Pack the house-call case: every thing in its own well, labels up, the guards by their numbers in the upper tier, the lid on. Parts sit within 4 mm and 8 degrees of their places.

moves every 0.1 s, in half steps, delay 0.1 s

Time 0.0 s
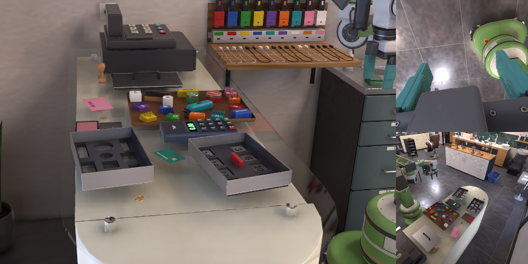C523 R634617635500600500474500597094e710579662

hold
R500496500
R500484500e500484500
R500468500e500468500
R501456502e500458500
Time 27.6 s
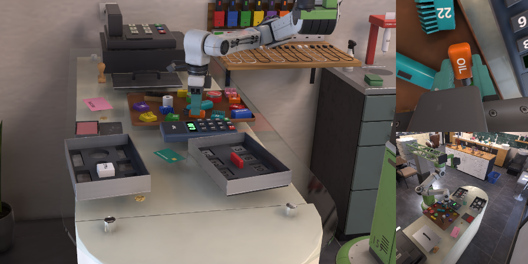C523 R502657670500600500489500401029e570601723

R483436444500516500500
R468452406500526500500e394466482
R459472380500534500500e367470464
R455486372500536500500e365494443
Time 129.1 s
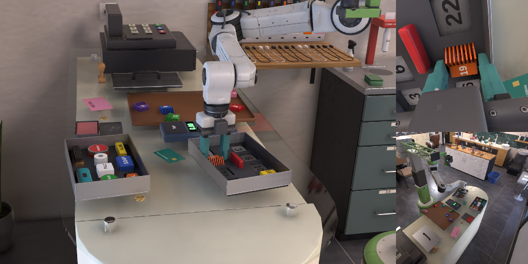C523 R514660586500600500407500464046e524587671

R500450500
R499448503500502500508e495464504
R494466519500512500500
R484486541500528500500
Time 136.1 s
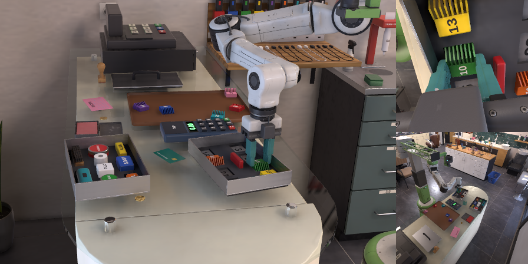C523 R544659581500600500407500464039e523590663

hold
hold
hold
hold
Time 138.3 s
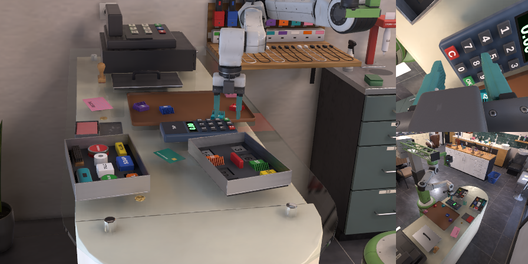C523 R525649643500600500401500510054e558576721

R520498646501532502500
R528500644502532499500
R538500642502532499500
R545500632502530499500e626476525
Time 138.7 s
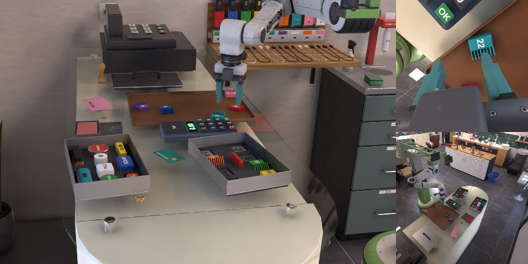C523 R529649674500600500406500533054e587573736

R539506599500522500500
R525512559500514500500
R511510526
hold
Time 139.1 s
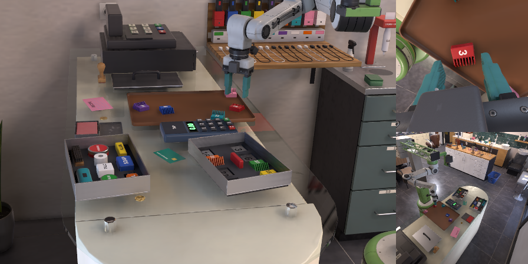C523 R537650695500600499413500549054e608570739

R501500502
hold
hold
R499512498
R500526500500502500500
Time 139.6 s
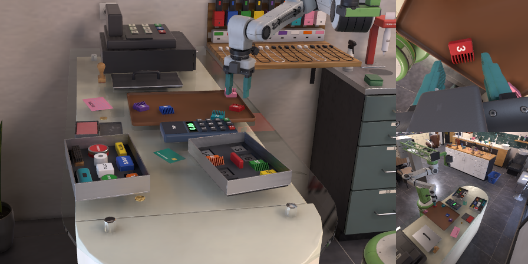C523 R537651696500600500413500549054e609570739

R502536499
R502538499
R499532498
R500524500500500500481
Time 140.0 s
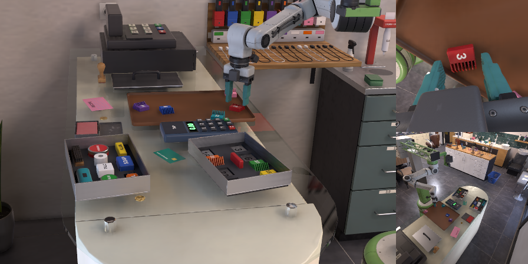C523 R537659696500600500413500550054e608575739

hold
hold
hold
R500500500
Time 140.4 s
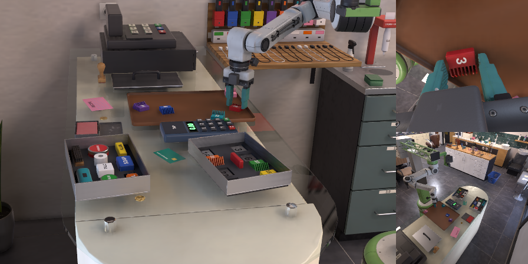C523 R537661696500600500413500550042e608578739

hold
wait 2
R500482500
R500462500
R502444499
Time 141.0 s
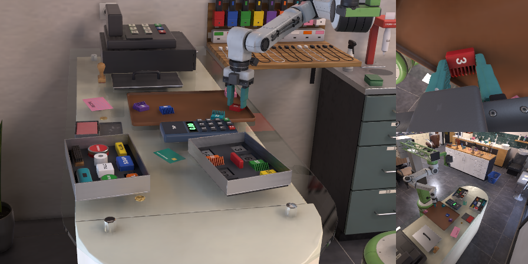C523 R537660696500600500413500550039e608577739

R498436496500502500500
R489446481500514500500e483464502
R479468461500530500500e463494498
R466486430500554500500e431534491
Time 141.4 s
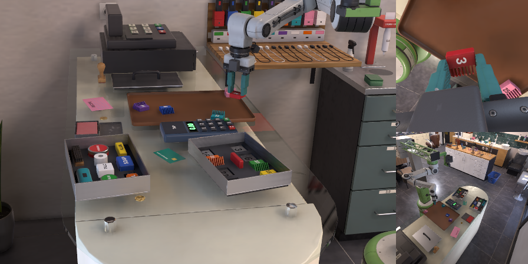C523 R536648695500600500416500554039e607569739

R455494404500576500500
R456500388500586500500
R464500386500586500500
R472500384498586501500
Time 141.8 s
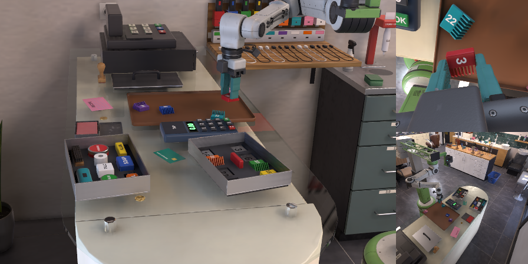C523 R528646676500600500451500587039e589577736

R482500382498588501500
R490500380500588500500e398540441
R497500381500588500500e405538438
R507500383498588501500e411538428
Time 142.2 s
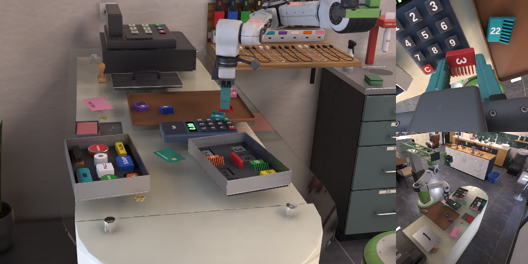C523 R524646652500600500512500599039e567587726

R514500384498588501500
R523498384498586501500
R530500385500586500500
R532500402500576500500
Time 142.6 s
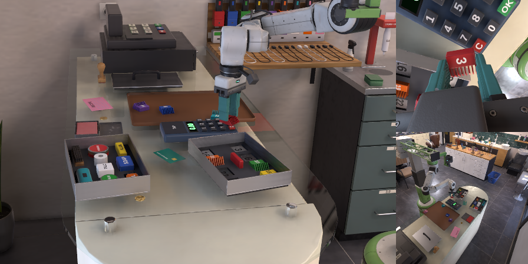C523 R526646627500600500568500573039e549595709

R526500430500558500500e463526438
R518506460498536501500e483516466
R507518483
R503526496
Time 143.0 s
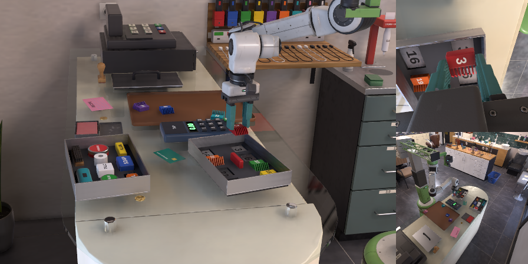C523 R532647611500600500592500538039e540602695

R501528502
R501522502
hold
hold
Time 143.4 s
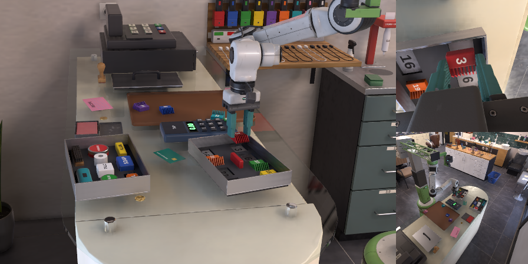C523 R532652610500600500593500537039e542605695

R500500500
hold
R500502500
R501508502
R503518501
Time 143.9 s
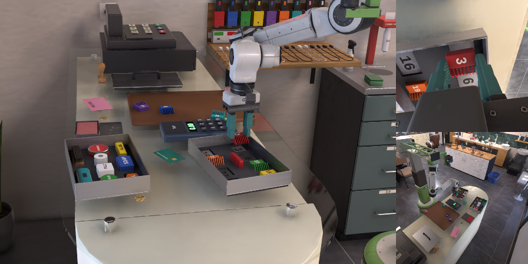C523 R532653611500600500593500537039e542605695

R502524499500502500500
R500528500
R500524500
R500516500500500500510
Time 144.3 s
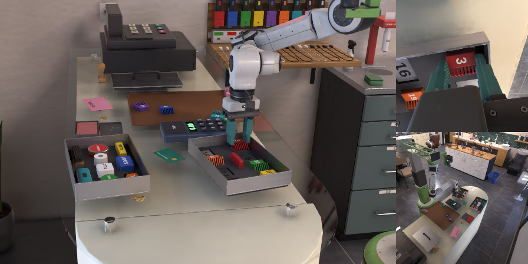C523 R532658611500600500593500536039e544608695

R500508500500500500507
hold
hold
hold
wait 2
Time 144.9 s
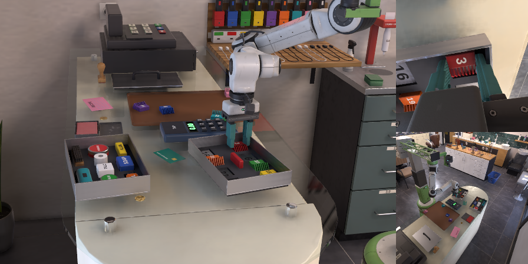C523 R532659611500600500593500536039e544609695

hold
hold
hold
R500482500
R500462500e487478502
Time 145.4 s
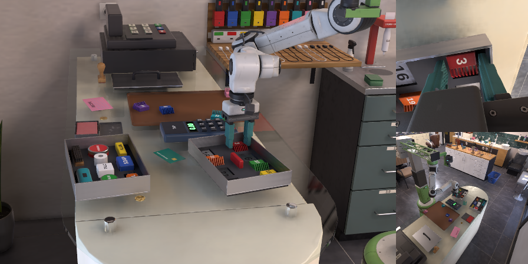C523 R532659611500600500593500536046e544609695

R503450501e483470502
R502450504500500500508
R495466516500502500500
R486486536499508498500
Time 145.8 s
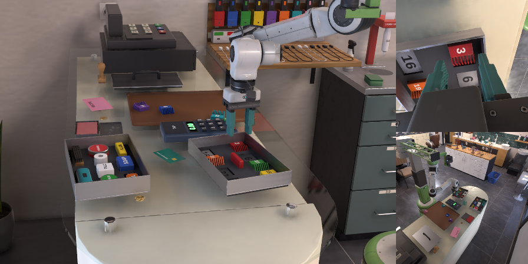C523 R532650611499600500593501536046e542604696

R474498570499520498500
R465500602500532500500e567494578
R465500620500538500500e582492585
R470500624502536499500e584486581
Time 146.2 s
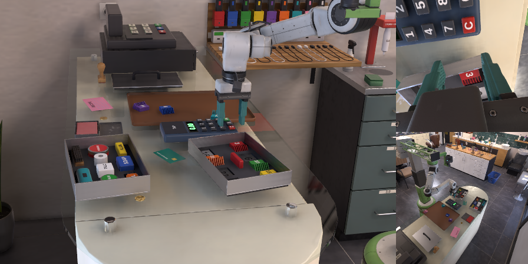C523 R526649628500600500598500520054e551603707

R473500627502536499500
R477500630500536500500
R483500629500534500500
R489500623503534501500e581488543
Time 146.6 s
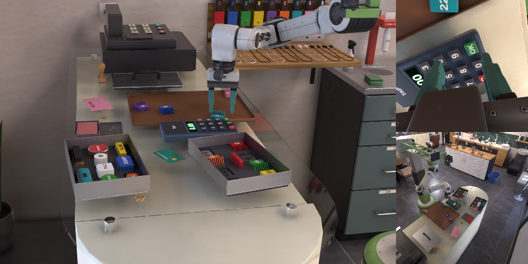C523 R521649655500600499600500493054e570602722

R494506592503526501500e562488532
R498510559500516500500
R498508528
hold
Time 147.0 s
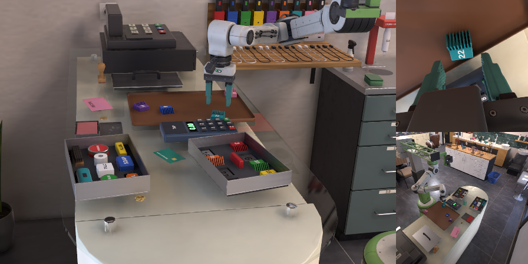C523 R520651672500600499597500477054e583600729

hold
hold
hold
R500512500500502500500
R500526500
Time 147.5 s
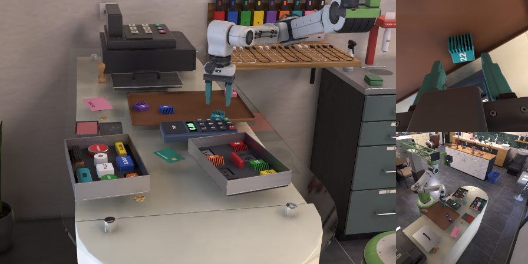C523 R520651673500600500597500477054e584600729

R502538499
R502540499
R501532502
R501522502501500502481
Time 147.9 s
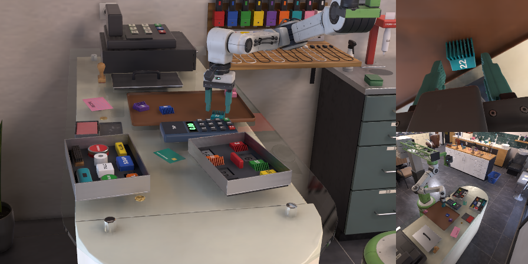C523 R520658673500600500597500476054e585604728

R500512500
R500504500500500500500
R500498500
hold
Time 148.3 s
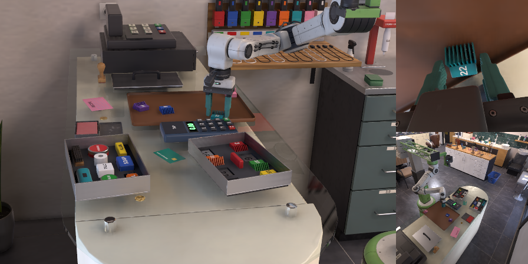C523 R520661673500600500597500476047e586606727

hold
hold
R500500500
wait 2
R500482500
R501462497500498500500e490476507
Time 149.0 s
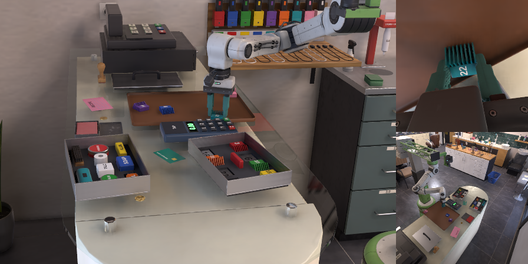C523 R520661673500600500597500476039e586606727

R500442487500486500500e478462509
R500434469500468500500
R500448440500436500500
R501468415500410500500
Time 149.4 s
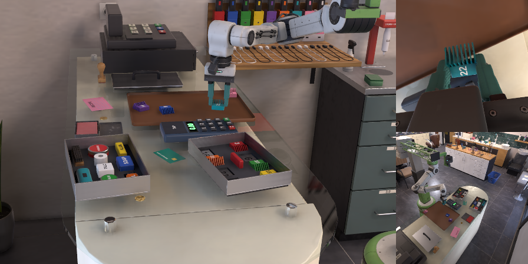C523 R520649668500600500600500493039e582600729

R501486402500396500500e418470469
R501496402500394500500e414470460
R501500402499394498500
R501500402499396498500
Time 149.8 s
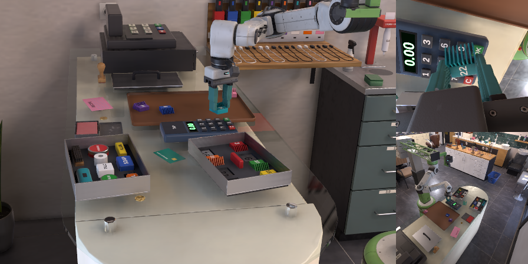C523 R520646648500600500578500563039e566593723

R500498400500396500500
R500500400498394501500e421480434
R501500402498394501500e425478430
R501500402500394500500e428480426
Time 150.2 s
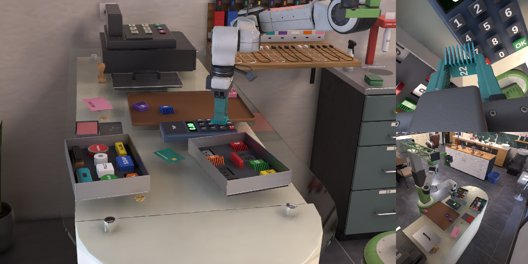C523 R520646627500600500511500599039e548590710

R501500402500394500500e432478420
R501498402500394500500
R499498402498394501500
R499500402498394501500
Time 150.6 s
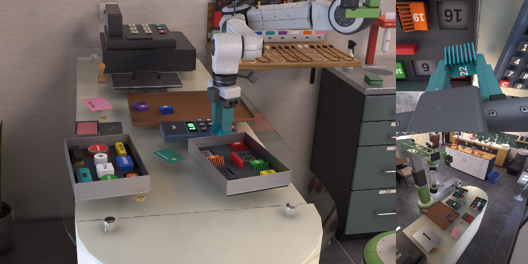C523 R520646606500600501438499579039e533585693

R501500402500396500500e456480406
R501498402500396500500e461478403
R500498400500394500500e468480402
R501502406498398501500e477488407
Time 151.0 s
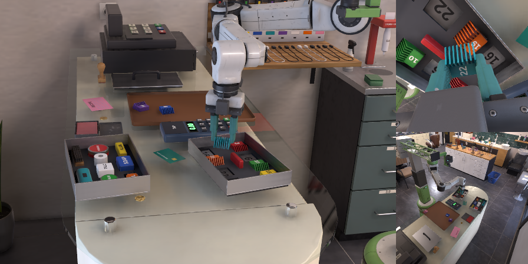C523 R520646585500600501401500514039e524581673

R501510428498422501500e486496431
R499522458498450501500
R499528480500476500500
R501526493
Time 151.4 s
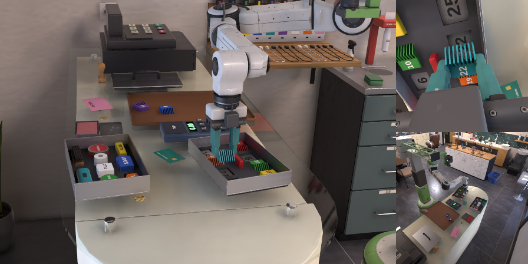C523 R520650572500600500407500464039e520580658

R502516499
R501506502
hold
hold
R500508500
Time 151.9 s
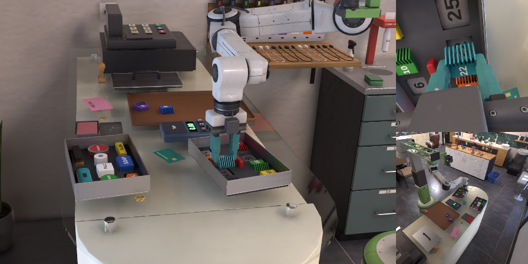C523 R520652571500600500407500463039e521583657

R502518499
R502526499
R500528500
R500524500
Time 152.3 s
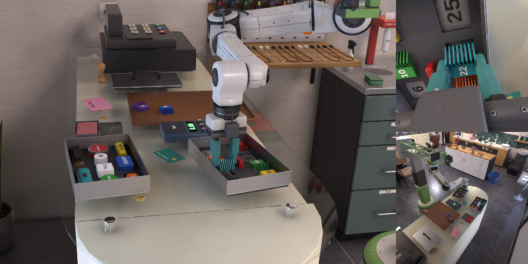C523 R520656571500600501407500463039e521585656

R501516502500500500510
R501508502498500501507
R500502500
R500500500500500500500
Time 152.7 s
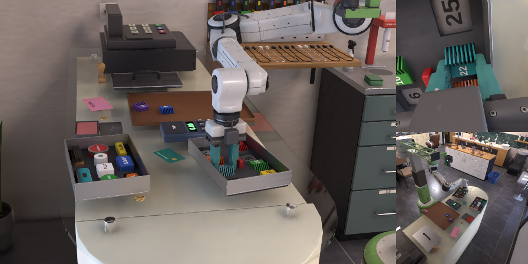C523 R520660571500600500407500463044e521587656

hold
R500498500
hold
hold
hold
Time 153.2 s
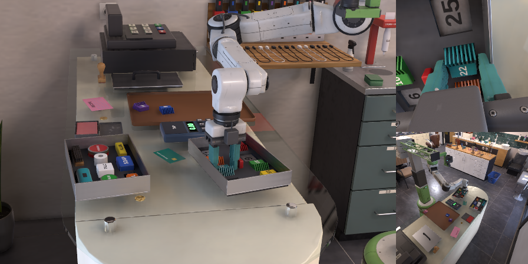C523 R520660571500600500407500463046e521587656

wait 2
R500482500
R500464500e495474504
R500450500e495466503
R502448504500500500508e495468504
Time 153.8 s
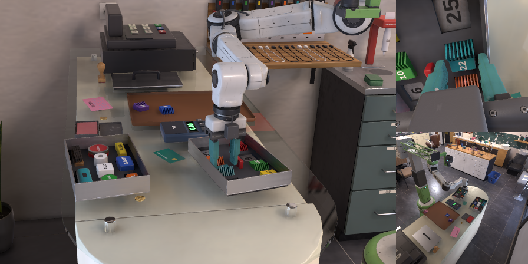C523 R520655571500600500407500463046e521585657

R495466518e499478516
R485488538
R471498577
R460500609
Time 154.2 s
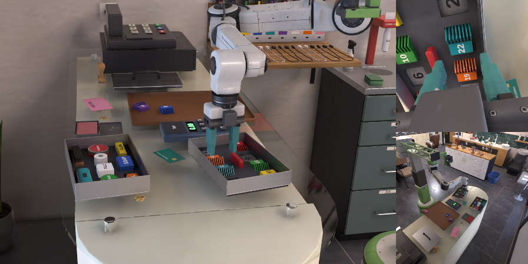C523 R518649577500600500407500463054e521580661

R453500626500502500500e532486616
R453500626
R455500627
R455498627
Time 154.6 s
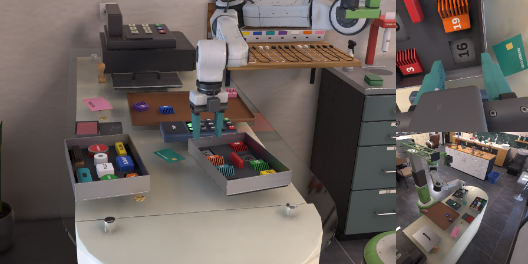C523 R508649603500600500407500464054e527578683

R452498626e551484586
R452500626502502499500e551482577
R452500626e552486570
R452500626e550486562
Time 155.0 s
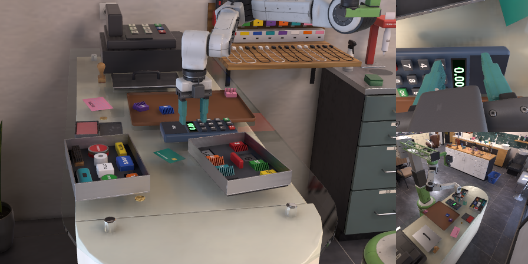C523 R498649630500600500406500465054e538576702

R452498626e549488554
R452500626e544492545
R454500625500502500500e538492537
R454500625e536492532
